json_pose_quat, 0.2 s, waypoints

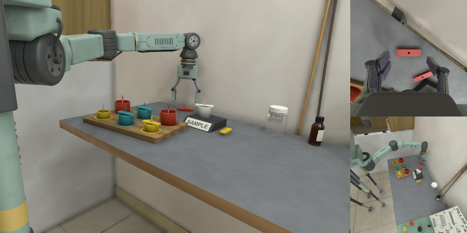R 872 -7 57, -1 0 -100, 45 -89 -1, 88. Base. Camera -43 -545 273, 81 52 -27, 55 -83 6
{"arm": {"position": [0.872, -0.007, 0.057], "rotation": [0.002, -0.972, -0.233, 0.006], "gripper": 0.088}, "base": [0.000, 0.000, 0.000]}

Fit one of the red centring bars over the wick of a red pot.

{"arm": {"position": [0.875, -0.006, 0.046], "rotation": [0.001, -0.971, -0.237, 0.000]}}
